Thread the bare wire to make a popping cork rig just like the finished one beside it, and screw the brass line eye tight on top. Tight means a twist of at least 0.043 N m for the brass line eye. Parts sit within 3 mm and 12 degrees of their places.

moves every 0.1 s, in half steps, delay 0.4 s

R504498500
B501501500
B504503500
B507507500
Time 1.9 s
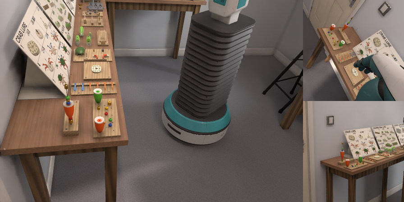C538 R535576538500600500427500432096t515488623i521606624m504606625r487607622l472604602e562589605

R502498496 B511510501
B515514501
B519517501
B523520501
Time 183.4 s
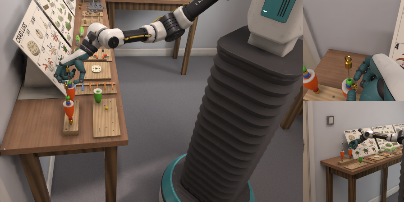C538 R441642446506582443400500490006t518532606i518562608m507544574r490540567l478539560e536604513

Rt500499500i500499500
Rt500501499i500498499m500500499r500500498l501500499
Rm500500497r500500497l501500497
Rt500503499i500497499
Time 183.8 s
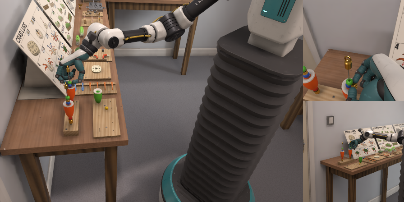C538 R441642446506582443400500490002t518534606i518558608m507544574r490540567l478539560e536604513

Rm500500497r500500497l500500497
Rm500500497l500501498
Rr500501498
R502494500r500501498l500501499
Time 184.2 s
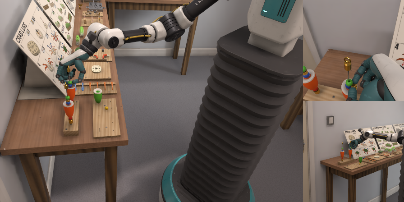C538 R441642446506582443400500490001t518534606i518557608m507544571r490540564l479539557e536604513

R502494502
hold
hold
hold
R502492502
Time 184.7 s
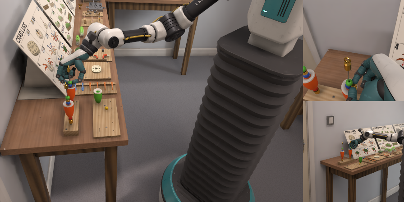C538 R441641446506582443400500490001t518534606i518556608m507544569r490541561l478540555e536604513

R502490506
R502488510
R501488512
R509484516
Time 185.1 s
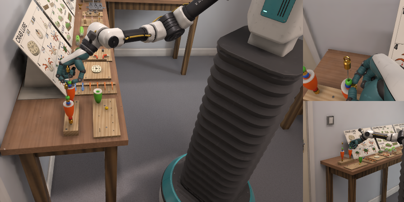C538 R441641447506582443400500490001t518534606i518556608m507544569r490541561l478540555e536604513

R523482523
R549486526
R571490521502500500500
R578500504512500501500
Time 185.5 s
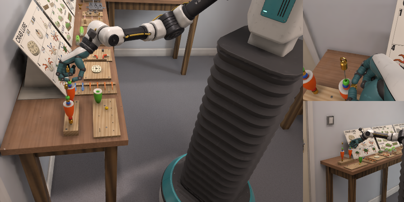C538 R441640449506582443400500490001t518534606i518556608m507544569r490541561l478540555e536603517

R565508483524502501500
R546516466532502501500t501503499i501496498m500500499l501500499
R532518459538502502500t501504499m500500498r500501499
R524520459540502502500i501495497m500500497r500501498l500500498
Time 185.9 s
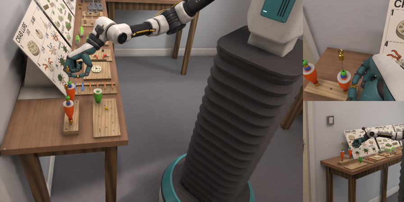C538 R451638453505583444400500491001t518534606i518556608m507544569r490541561l478540555e542602529

R520520459540502502500t500505498r500501498l500501498
R518518459540504502500m500501498r500501498
R518518461540504502500
R518518459540502502500t500504498
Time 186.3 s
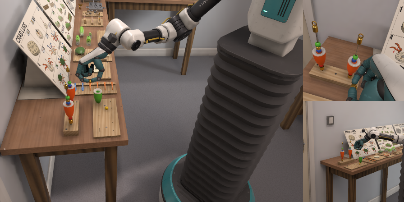C538 R459642449503593463400501492001t518534607i519556608m507544568r490541560l479540554e547612513

R518520459540502502500
R516518457540502504500
R516520459540502504500
R516522459540502502500
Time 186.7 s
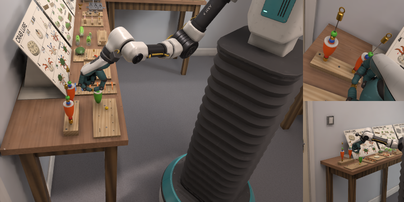C538 R463646442502599489400501495001t518534607i519556608m507545565r490542558l478541553e552616491

R516524461540504502500i501497498
R516524461540504504500t500503499m500499501r500499501l500499501
R516526459538502504500m500499502
R514528459538502504500r500499502l500499502
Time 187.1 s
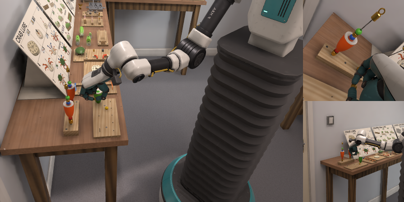C538 R465651435500599516400501496001t518534607i519556608m507545565r490543558l478541553e555614472

R514532463534502502500
R512538466522502501500
R509546472
R509542484
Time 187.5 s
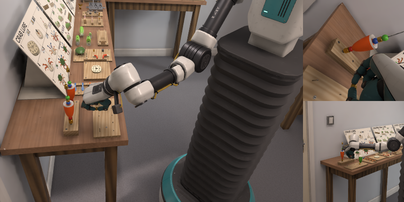C538 R468656428500591541400500499001t518534607i519556608m507544566r490542559l478540553e554607457

R508532494
R506516500
hold
hold
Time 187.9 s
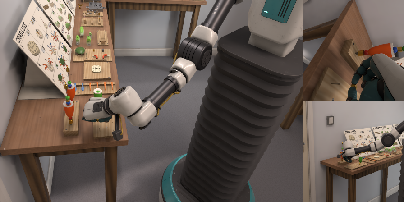C538 R469665422500585553400500500001t518534607i519556608m507544567r490541560l478540555e550598448

hold
hold
hold
R502496502
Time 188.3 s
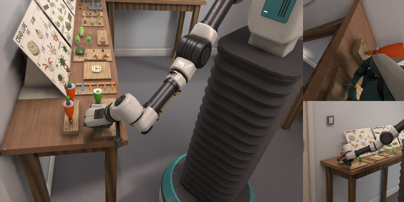C538 R470668422500585553400500500001t518534607i519556608m507544567r490541560l478540555e550597448

hold
R502496502
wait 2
R504498500502498500500
R504500502
R504502502
R504502502
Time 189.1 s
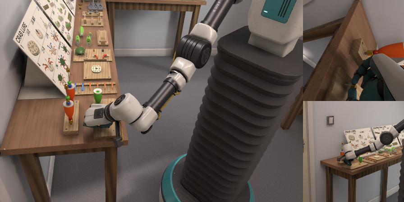C538 R470668422500585553400500500001t518534607i519556608m507544567r490541560l478540555e550598448

R504504500
R504502500
R504502502
R502496500
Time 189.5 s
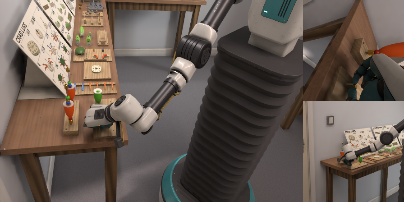C538 R470669422499585553400500499001t518534607i519556608m507544567r490541560l478540555e550598448

hold
hold
hold
hold
hold
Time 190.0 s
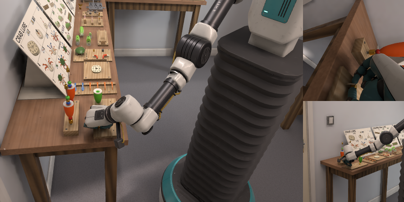C538 R470669422499585553400500499001t518534607i519556608m507544567r490541560l478540555e549597448

R504496502t501502499i500498500
Rt500501500i500499500
Rt500498500i500502500
Rt500495501i500504499
Rt500492501i499509499m500500502r500500501l500500501
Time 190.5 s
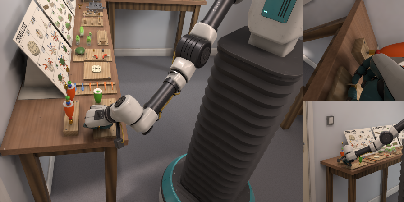C538 R470669422499585553400500499001t518534607i519556608m507544567r490541560l478540555e549597448

Rt500496501m500500504r500499503l501499502
Rt500498499m500500505r500498503l501499504
Rm499500505r500499503l501499503
Rr500500502
